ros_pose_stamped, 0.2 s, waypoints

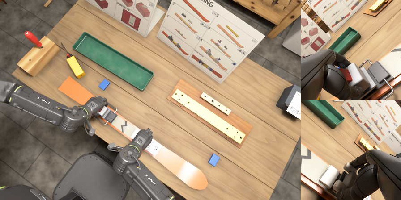R 491 -98 78, 0 1 -100, 100 0 0, 57, tips 13 7 105, 18 78 107, 3 75 106, -10 74 102, -23 75 92. L 492 117 81, -1 0 -100, -100 1 1, 38, tips 13 -14 105, 17 -65 106, 3 -65 106, -10 -57 102, -24 -58 92. Base. Camera 474 -145 972, 20 12 -97, 58 -81 2
right_pose: {position: {x: 0.4909, y: -0.0981, z: 0.0779}, orientation: {x: -0.708, y: -0.706, z: 0.000, w: 0.003}}
right_gripper: {position: 0.0573}
right_thumb: {thumb_x: 0.0129, thumb_y: 0.0068, thumb_z: 0.1052}
right_index: {index_x: 0.0177, index_y: 0.0780, index_z: 0.1073}
right_middle: {middle_x: 0.0032, middle_y: 0.0754, middle_z: 0.1056}
right_ring: {ring_x: -0.0104, ring_y: 0.0742, ring_z: 0.1018}
right_little: {little_x: -0.0235, little_y: 0.0752, little_z: 0.0917}
left_pose: {position: {x: 0.4916, y: 0.1173, z: 0.0812}, orientation: {x: 0.705, y: -0.709, z: 0.000, w: 0.004}}
left_gripper: {position: 0.0382}
left_thumb: {thumb_x: 0.0129, thumb_y: -0.0144, thumb_z: 0.1046}
left_index: {index_x: 0.0170, index_y: -0.0651, index_z: 0.1055}
left_middle: {middle_x: 0.0029, middle_y: -0.0652, middle_z: 0.1059}
left_ring: {ring_x: -0.0104, ring_y: -0.0565, ring_z: 0.1022}
left_little: {little_x: -0.0236, little_y: -0.0578, little_z: 0.0916}
base: {forward: 0.0000, left: 0.0000, turn_left: 0.000}

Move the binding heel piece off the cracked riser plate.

right_pose: {position: {x: 0.4904, y: -0.0977, z: 0.0993}, orientation: {x: -0.708, y: -0.706, z: 0.001, w: 0.003}}
right_gripper: {position: 0.0424}
right_thumb: {thumb_x: 0.0163, thumb_y: 0.0481, thumb_z: 0.0940}
right_index: {index_x: 0.0166, index_y: 0.0602, index_z: 0.1072}
right_middle: {middle_x: 0.0039, middle_y: 0.0593, middle_z: 0.1032}
right_ring: {ring_x: -0.0104, ring_y: 0.0740, ring_z: 0.1019}
right_little: {little_x: -0.0234, little_y: 0.0751, little_z: 0.0920}
left_pose: {position: {x: 0.4917, y: 0.1168, z: 0.1026}, orientation: {x: 0.705, y: -0.710, z: 0.000, w: 0.003}}
left_gripper: {position: 0.0231}
left_thumb: {thumb_x: 0.0139, thumb_y: -0.0354, thumb_z: 0.0996}
left_index: {index_x: 0.0170, index_y: -0.0501, index_z: 0.1025}
left_middle: {middle_x: 0.0033, middle_y: -0.0542, middle_z: 0.1027}
left_ring: {ring_x: -0.0104, ring_y: -0.0565, ring_z: 0.1023}
left_little: {little_x: -0.0235, little_y: -0.0577, little_z: 0.0916}
base: {forward: 0.0000, left: 0.0001, turn_left: 0.000}
